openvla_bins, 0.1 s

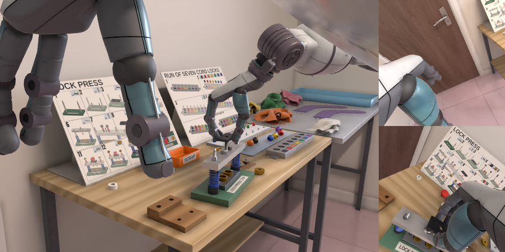R 96 21 892, -1 97 25, -89 -12 43, 26, tips 21 35 153, 33 80 155, 9 81 155. L -88 12 280, -1 97 24, 88 13 -45, 119, tips 22 14 152, 30 -130 154, 6 -130 154. Base. Camera 387, 2 -97 -24

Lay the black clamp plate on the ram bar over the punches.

128 128 128 128 128 128 23 128 128 128 128 128 128 128 128 128 128 128 128 128 128 128 255 128 128 128 128 128 128 128 128 128 128 128 128
